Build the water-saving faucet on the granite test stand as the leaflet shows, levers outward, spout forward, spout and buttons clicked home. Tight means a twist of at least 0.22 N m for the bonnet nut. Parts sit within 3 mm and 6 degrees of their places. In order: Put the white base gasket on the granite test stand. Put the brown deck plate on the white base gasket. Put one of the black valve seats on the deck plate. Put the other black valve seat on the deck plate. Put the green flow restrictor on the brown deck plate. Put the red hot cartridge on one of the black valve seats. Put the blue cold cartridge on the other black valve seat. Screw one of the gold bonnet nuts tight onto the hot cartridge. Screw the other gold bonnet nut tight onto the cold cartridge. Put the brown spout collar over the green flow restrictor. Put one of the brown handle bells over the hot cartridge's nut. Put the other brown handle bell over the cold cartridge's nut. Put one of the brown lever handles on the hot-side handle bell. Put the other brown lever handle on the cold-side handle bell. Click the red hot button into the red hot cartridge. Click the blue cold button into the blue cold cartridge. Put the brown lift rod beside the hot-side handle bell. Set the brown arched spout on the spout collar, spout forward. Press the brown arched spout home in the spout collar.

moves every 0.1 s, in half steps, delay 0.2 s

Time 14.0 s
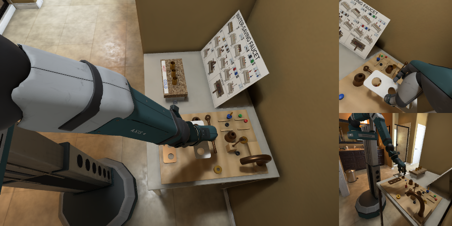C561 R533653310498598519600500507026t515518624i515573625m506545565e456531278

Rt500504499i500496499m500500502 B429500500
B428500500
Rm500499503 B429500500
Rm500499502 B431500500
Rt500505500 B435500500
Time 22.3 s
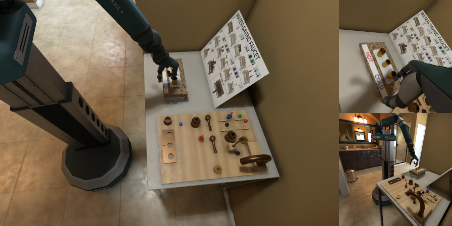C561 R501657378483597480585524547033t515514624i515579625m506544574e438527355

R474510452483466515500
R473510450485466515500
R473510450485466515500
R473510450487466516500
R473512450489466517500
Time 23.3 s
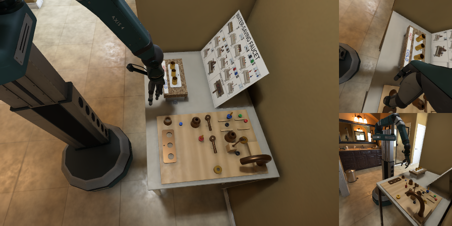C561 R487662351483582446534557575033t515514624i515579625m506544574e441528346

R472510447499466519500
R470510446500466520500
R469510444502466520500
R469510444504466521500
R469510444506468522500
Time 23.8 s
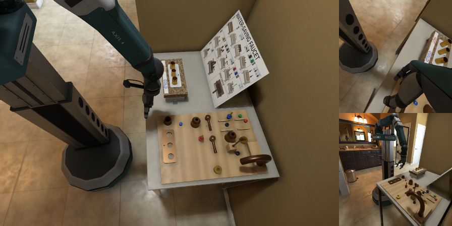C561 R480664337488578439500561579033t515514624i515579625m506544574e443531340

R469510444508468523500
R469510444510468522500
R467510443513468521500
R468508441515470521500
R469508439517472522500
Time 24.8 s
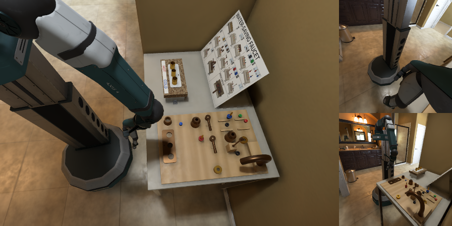C561 R464670306490588453438531572033t515514624i515579625m506544574e444541317

R475514446527482513500
R478516454524486510500
R483522469518490508500
R490522483511494505500
R496514494
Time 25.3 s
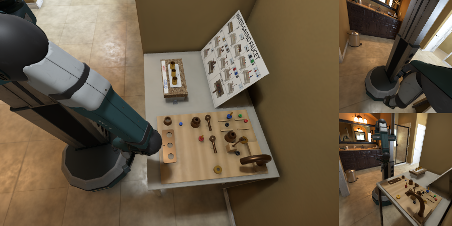C561 R456673291484595474423505564033t515514624i515579625m506544574e440550304

R500506500
hold
hold
hold
B504500506
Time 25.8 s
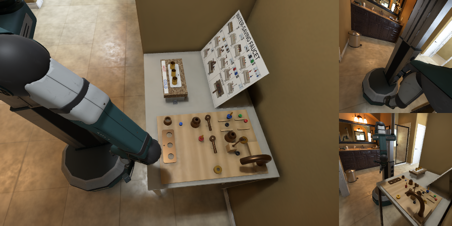C561 R455677289483596478422500562033t515514624i515579625m506544574e439555302

B511500516
B520501530
R501500498 B528501542
R503500499 B535502552
R502500501500498500500 B541502561
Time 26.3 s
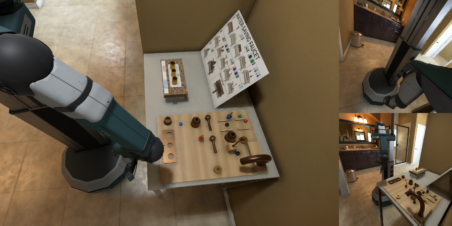C561 R458677290484596477419500559033t515514624i515579625m506544574e442555301

B546503569
B550503575
B553504579
R500500500500500500500 B554504581
B554504581
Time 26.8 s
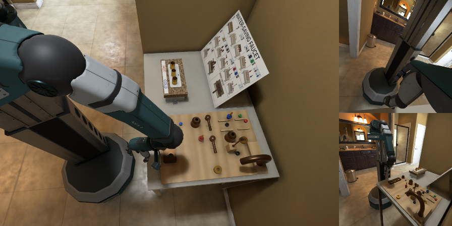C561 R474677294489596474408500539033t515514624i515579625m506544574e456555301

B553504578
B551504576
B547504570
B541503561
B536502551
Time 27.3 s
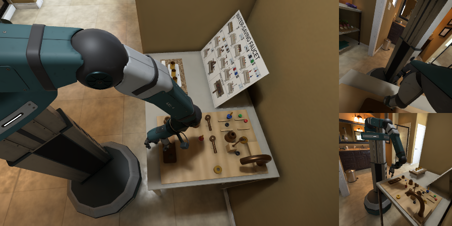C561 R493677304497596472401500511033t515514624i515579625m506544574e473555306

B529502541
R501500498 B521501531
B512501518
R498498499
R497498497
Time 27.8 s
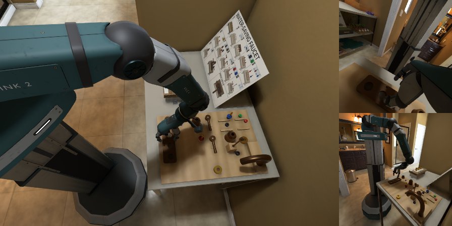C561 R503677312502596472400500493033t515514624i515579625m506544574e483555311

R499500497
hold
hold
hold
hold
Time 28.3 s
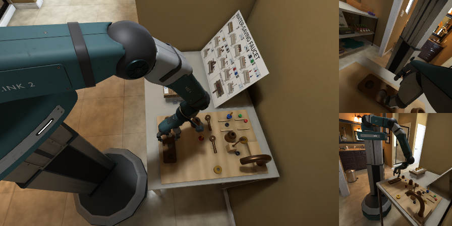C561 R504677312502596473400500492033t515514624i515579625m506544574e484555311

hold
hold
R500514489502502501500t500493500i500508500
R500528478
R500534480502502501500
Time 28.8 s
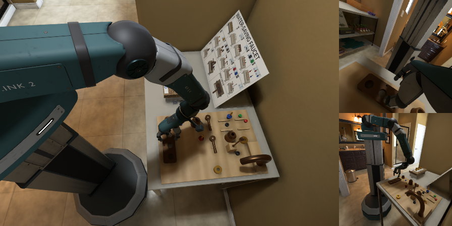C561 R504677313502596473400500492033t515514624i515579625m506544574e484555311

R500528489
R500516496
R500506500501500498500
R502500501
R500498500
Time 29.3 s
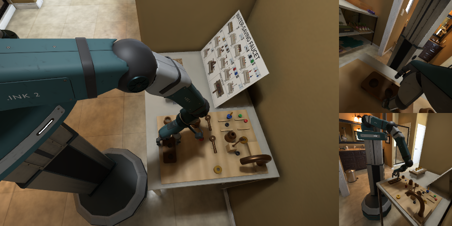C561 R504683309501596474400499494043t515507624i515587625m506544574e484562308

hold
hold
hold
R501510498
R501518498
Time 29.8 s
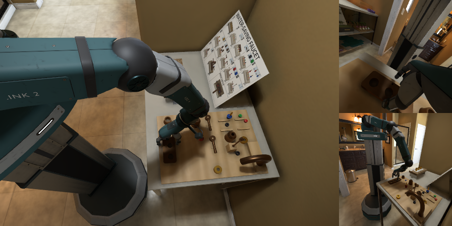C561 R504683309502597474400500494043t515507624i515587625m506544574e484561308

R501522498
R500520500
R500512500500500500500
hold
hold
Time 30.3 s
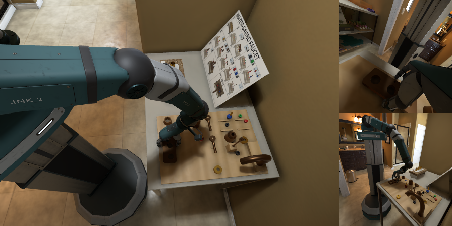C561 R504688309502597474400500494043t515507624i515587625m506544574e482566307

hold
R500502500
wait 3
Rt500513500i500488500
hold
Rt500513500i500488500
Rt500501500i500498500
Rt500506499i501493499m500500498
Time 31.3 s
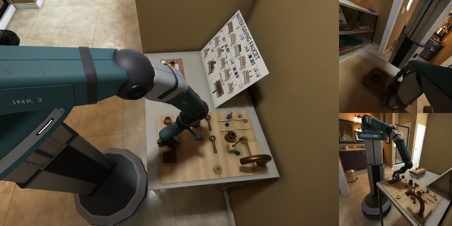C561 R504688309502597474400500494036t515512625i515581625m506544574e482567307

Rt500512499i501488499m500500497
R498490499t500514499i501487499m500500497
R498468499t500515498i501486498m500500497
R500444500m500500497
R500426500m500500497
R498420510497502497500m500500497
R496418524492506488500
